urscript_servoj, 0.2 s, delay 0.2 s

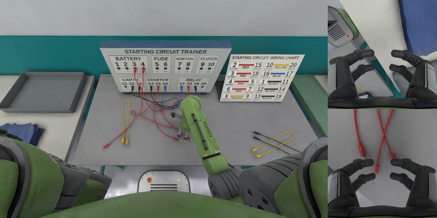R joints -15 -47 86 56 41 -122 82, 374 -121 861, -6 -4 -100, 91 -42 -4, 33, tips 19 -24 131, 18 25 131, -18 25 131, -18 -24 131. L joints 71 3 71 35 130 141 -61, 252 643 976, 6 -4 -100, 45 89 -1, 33, tips 19 25 131, 18 -24 131, -18 -24 131, -18 24 131. Torso joints 758. Base. Head 0 60. Camera 99 2 1588, 50 0 -87, 0 -100 0
servoj([-0.2677, -0.8153, 1.4987, 0.9742, 0.7208, -2.1372, 1.4320]) # right
rq_move(188) # right
set_thumb([0.019, -0.024, 0.131]) # right
set_index([0.018, 0.025, 0.131]) # right
set_middle([-0.018, 0.025, 0.131]) # right
set_ring([-0.018, -0.024, 0.131]) # right
servoj([1.2435, 0.0438, 1.2475, 0.6055, 2.2651, 2.4620, -1.0703]) # left
rq_move(188) # left
set_thumb([0.019, 0.025, 0.131]) # left
set_index([0.018, -0.024, 0.131]) # left
set_middle([-0.018, -0.024, 0.131]) # left
set_ring([-0.018, 0.024, 0.131]) # left
set_torso([0.758])
set_base([0.000, 0.000, 0.0000])
set_head([0.0009, 1.0472])

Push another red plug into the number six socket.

servoj([-0.3038, -0.8840, 1.4798, 1.0722, 0.6969, -2.1400, 1.6567]) # right
rq_move(189) # right
set_thumb([0.019, -0.025, 0.131]) # right
set_ring([-0.018, -0.025, 0.130]) # right
servoj([1.2431, 0.0419, 1.2649, 0.5857, 2.2716, 2.4529, -1.0634]) # left
rq_move(189) # left
set_torso([0.757])
